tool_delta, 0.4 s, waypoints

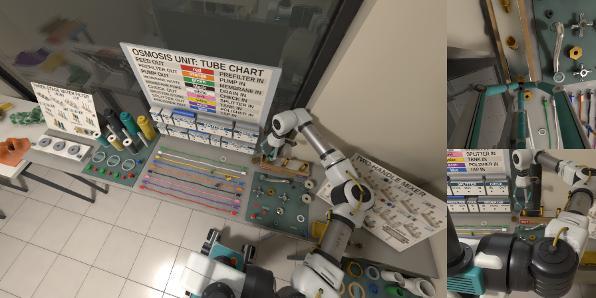R 250 880 478, 0 100 0, -83 0 -56, 14, tips 0 -15 199, 11 5 200, -11 5 199. Base. Camera 973, 0 86 51, 100 0 0

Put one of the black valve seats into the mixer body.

R500500503500500500486t500504499i496498499m504497499 B500500500
